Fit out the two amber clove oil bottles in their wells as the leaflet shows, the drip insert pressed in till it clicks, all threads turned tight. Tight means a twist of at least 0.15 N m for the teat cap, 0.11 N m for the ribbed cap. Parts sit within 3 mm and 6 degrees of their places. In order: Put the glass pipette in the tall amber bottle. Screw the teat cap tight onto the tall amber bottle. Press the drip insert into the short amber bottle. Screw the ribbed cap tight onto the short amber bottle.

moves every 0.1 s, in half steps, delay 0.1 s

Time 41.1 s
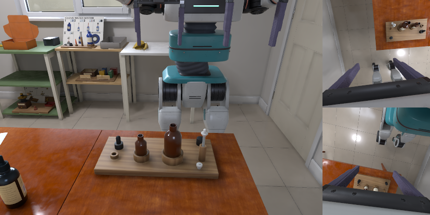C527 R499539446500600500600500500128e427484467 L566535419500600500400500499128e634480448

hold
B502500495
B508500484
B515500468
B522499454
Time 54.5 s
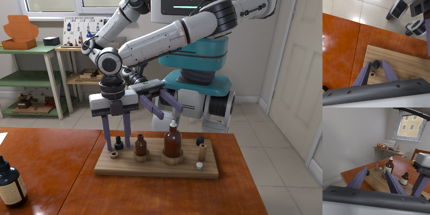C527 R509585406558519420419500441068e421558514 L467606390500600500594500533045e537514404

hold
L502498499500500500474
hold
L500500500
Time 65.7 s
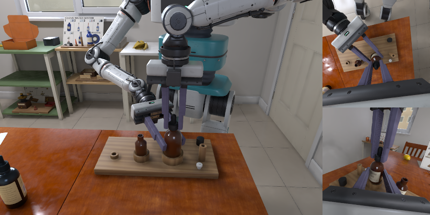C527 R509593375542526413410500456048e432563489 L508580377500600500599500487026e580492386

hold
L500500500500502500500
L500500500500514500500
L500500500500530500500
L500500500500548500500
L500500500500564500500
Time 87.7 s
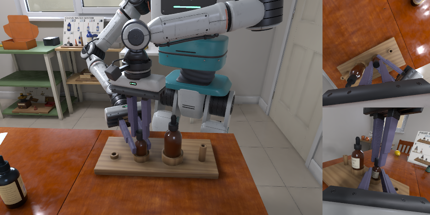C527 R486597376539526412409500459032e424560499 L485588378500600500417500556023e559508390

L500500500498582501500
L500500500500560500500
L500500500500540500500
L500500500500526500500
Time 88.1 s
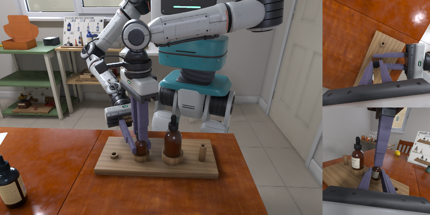C527 R486597376539526412409500459032e424560499 L485588378500600500459500591023e559508390

L500498500500514500500
hold
hold
L500500500500500500510
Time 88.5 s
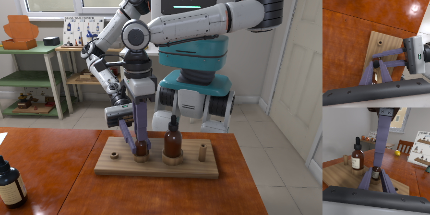C527 R486597376539526412409500459032e424560499 L485588378500600500468500595023e559508390

L500500500500500500509
hold
hold
L500500500500498500500
L500500500500486500500
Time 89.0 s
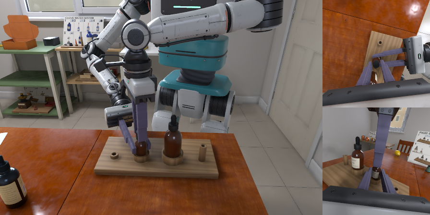C527 R486597376539526412409500459032e424560499 L485587378500600500467500595032e559508390

L500500500500470500500e500494500
L500500500500450500500
L500500500500434500500
L498500501500416500500
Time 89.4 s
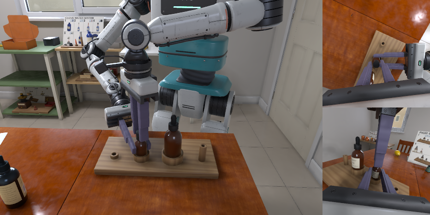C527 R486597376539526412409500459032e424560499 L485588378500600500442500581032e559508390

L498500501500402500500
L499498498500394500500
L500498500500394500500
L500500500500394500500
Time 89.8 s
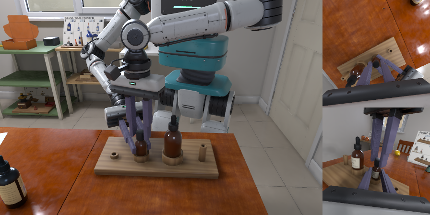C527 R486597376539526412409500459032e424560499 L485587378500600500402500520032e558507390

L500502500501394502500
L500500500501394502500e501490497
L500500500500394500500
L500500500500394500500
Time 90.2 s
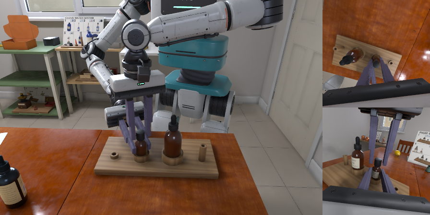C527 R486597376539526412409500459032e424560499 L485587378500600500417500444032e558506390

L500500500500394500500
L500500500500394500500
L500500500500394500500
L500500500500394500500
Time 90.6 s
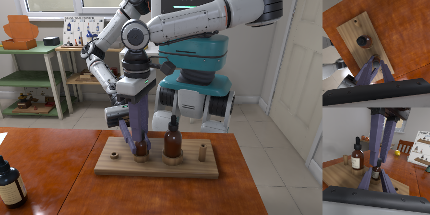C527 R486597376539526412409500459032e424560499 L485588378500600500474500403032e558505391

L500498500500394500500
L500500500500394500500
L500500500500394500500
L500500500500394500500
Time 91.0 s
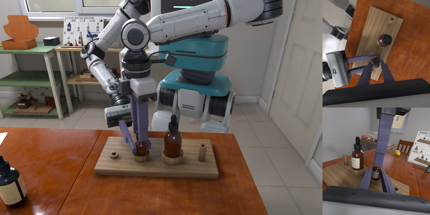C527 R486597376539526412409500459032e424560499 L485588378500600500560500420032e558505391

L500500500500398500500
L500500500500416500500
L500500500500438500500e498492501
L501500502500458500500
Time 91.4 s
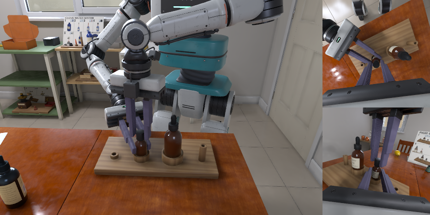C527 R486597376539526412409500459032e424560499 L485587378500600500596500471032e558504391

L501500502500474500500
L500500500500488500500
hold
hold
